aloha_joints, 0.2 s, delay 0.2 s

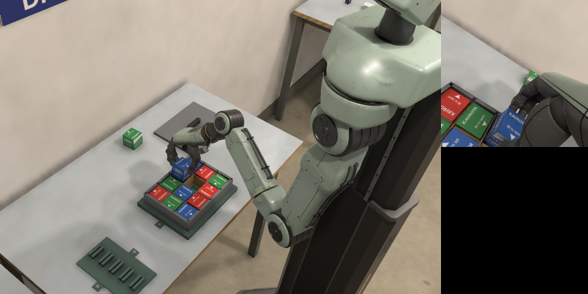R joints 97 3 112 19 -81 -18, 116 -490 94, 12 2 -99, 29 -96 2, 45, tips 19 22 149, 31 87 150, 8 86 150, -13 52 68. Torso joints 699. Base. Camera 755 363 1189, -50 -53 -69, -78 62 9
[1.686, 0.049, 1.953, 0.337, -1.419, -0.317, 0.39, 0.019, 0.022, 0.149, 0.031, 0.087, 0.150, 0.008, 0.086, 0.150, -0.013, 0.052, 0.068, 0.699, 0.000, 0.000, 0.000]

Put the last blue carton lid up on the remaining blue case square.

[1.639, 0.026, 1.961, 0.255, -1.376, -0.315, 0.27, 0.020, 0.032, 0.147, 0.030, 0.082, 0.150, 0.007, 0.081, 0.149, -0.013, 0.051, 0.068, 0.699, 0.000, 0.000, 0.000]
